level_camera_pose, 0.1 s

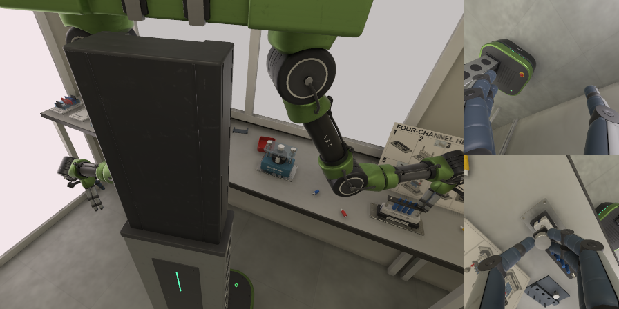R 752 693 597, 0 100 0, -83 0 -55, 18, tips 0 -19 145, 12 17 146, -12 17 147. L -589 898 774, 23 97 -8, -30 15 94, 126, tips 0 75 145, 12 -74 147, -12 -74 147. Base. Camera 1663, 2 63 78, 100 -4 0
R688673399500600500417500445018t500500500i500500500m500500500 L353725444523597492470515594126t500500500i500500500m500500500 B500500500

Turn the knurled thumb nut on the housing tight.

R688673399500600499452499412023t500498500i500502500m500502500
